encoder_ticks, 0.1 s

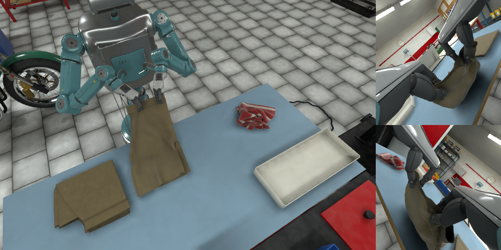R joints 55 32 -45 133 28 -88 42, 491 -78 206, 30 13 -95, 86 38 32, 1, tips 16 34 125, 21 50 126, 4 50 125. L joints 50 15 -40 127 19 -92 31, 496 23 206, 29 -16 -94, -84 42 -33, 0, tips 15 -35 125, 21 -50 126, 4 -50 125. Torso joints 272. Base. Camera 1188 -180 956, -53 27 -81, 49 87 -2
2678,2407,1537,3559,2366,1052,2531,1,16,34,125,21,50,126,4,50,125,2615,2214,1588,3494,2266,997,2402,0,15,-35,125,21,-50,126,4,-50,125,272,0,0,2048

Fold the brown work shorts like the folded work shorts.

2724,2392,1551,3520,2429,1006,2516,0,19,67,111,19,29,115,5,41,120,2663,2191,1600,3454,2308,945,2392,0,18,-67,111,19,-28,115,5,-40,120,272,0,0,2048
